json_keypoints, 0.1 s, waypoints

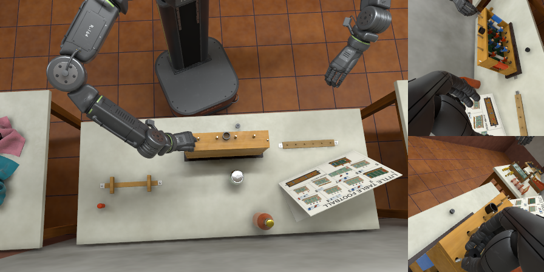R 487 -233 888, 0 -1 -100, 11 99 -1, 10, tips 13 26 104, 18 46 105, 3 51 106, -11 43 102, -23 45 92. L 502 321 990, 33 9 -94, -26 97 0, 50, tips 13 -8 105, 18 -71 105, 3 -71 105, -11 -71 102, -23 -73 92. Base. Camera 707 -250 1946, -20 8 -98, 40 92 0
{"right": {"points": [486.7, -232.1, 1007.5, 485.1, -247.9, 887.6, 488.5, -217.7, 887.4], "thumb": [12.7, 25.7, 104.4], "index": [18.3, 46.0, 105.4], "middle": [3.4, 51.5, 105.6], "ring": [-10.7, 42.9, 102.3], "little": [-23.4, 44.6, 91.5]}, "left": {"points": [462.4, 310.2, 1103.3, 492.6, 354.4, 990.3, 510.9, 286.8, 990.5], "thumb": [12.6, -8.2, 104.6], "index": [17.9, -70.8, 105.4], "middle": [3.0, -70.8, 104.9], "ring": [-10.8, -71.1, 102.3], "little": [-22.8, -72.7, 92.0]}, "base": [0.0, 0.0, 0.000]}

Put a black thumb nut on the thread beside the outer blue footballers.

{"right": {"points": [486.4, -232.6, 1006.1, 485.6, -243.0, 886.1, 487.7, -223.1, 886.0], "thumb": [13.8, 35.8, 101.4], "index": [17.4, 40.1, 103.2], "middle": [4.0, 43.8, 102.4], "ring": [-10.7, 41.9, 102.3], "little": [-23.2, 44.7, 91.5]}, "left": {"points": [462.6, 310.7, 1103.2, 492.7, 355.2, 990.2, 510.8, 286.9, 990.2], "thumb": [12.3, -7.6, 104.8], "index": [17.9, -71.1, 105.5], "middle": [3.8, -70.3, 104.7], "little": [-22.7, -72.7, 92.0]}, "base": [-0.7, 0.2, -0.001]}
